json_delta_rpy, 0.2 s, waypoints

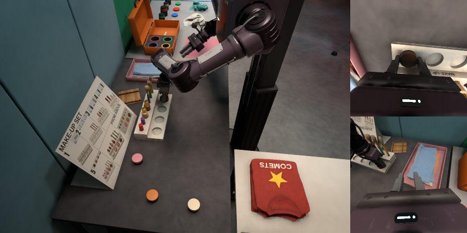R 258 -269 169, 81 14 -57, 17 -99 -1, 26. L 394 -67 36, 13 -4 -99, 26 97 0, 47. Base. Camera 442 918 963, -7 -67 -74, -99 14 -3

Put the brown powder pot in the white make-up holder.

{"right": {"position": {"x": 0.0, "y": 0.2, "z": 0.1}, "rotation": {"roll": -0.1, "pitch": 0.0, "yaw": 0.0}}, "left": {"position": {"x": -0.6, "y": -0.1, "z": -0.9}, "rotation": {"roll": -0.1, "pitch": 0.0, "yaw": 0.0}, "grip": 0.39}, "base": {"forward": -0.1, "left": 0.1, "turn_left": 0.0}}
